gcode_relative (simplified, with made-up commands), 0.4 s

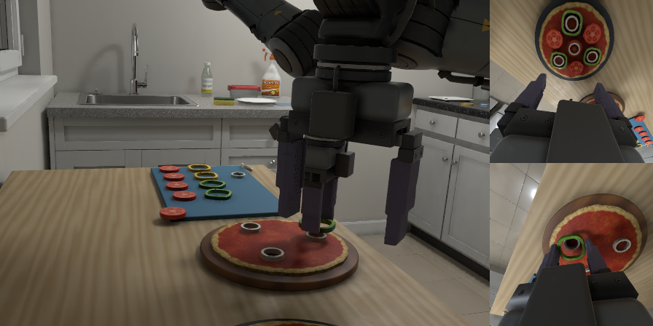R 210 -17 917, 0 0 -100, 71 70 0, 52. L 333 279 1034, 0 0 -100, 64 -77 0, 94. Base. Camera 543 667 1180, -28 -93 -23, -96 28 4

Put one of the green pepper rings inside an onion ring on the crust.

T1 G91 G1 X-0.1 Y0.1 Z-12.1 A-0.1 B-0.1 C0.6 S50.3
